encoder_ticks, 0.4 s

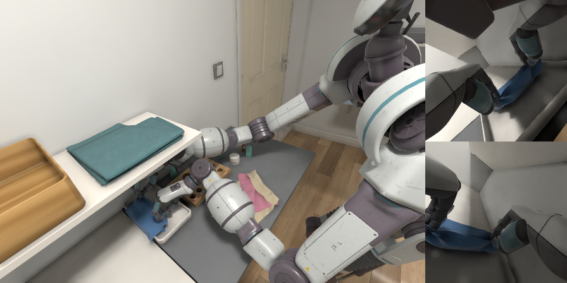R joints 66 12 -46 72 49 -36 -13, 893 114 76, 30 30 -91, 65 63 42, 0, tips 22 56 150, 31 68 155, 5 65 153. L joints 44 15 -36 101 -36 -94 71, 752 184 59, 30 30 -91, -64 -64 -43, 0, tips 20 -50 151, 26 -70 154, 7 -70 153. Torso joints 483. Base. Camera 358 603 755, 27 -78 -57, -96 -27 -9
2798,2190,1526,2863,2607,1641,1901,0,22,56,150,31,68,155,5,65,153,2548,2224,1639,3192,1637,979,2861,0,20,-50,151,26,-70,154,7,-70,153,483,0,0,2048

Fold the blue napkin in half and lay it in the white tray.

2796,2195,1524,2863,2609,1634,1900,0,26,84,136,29,45,143,6,56,148,2545,2216,1641,3188,1642,978,2861,0,26,-81,136,29,-48,144,7,-59,148,483,0,0,2048
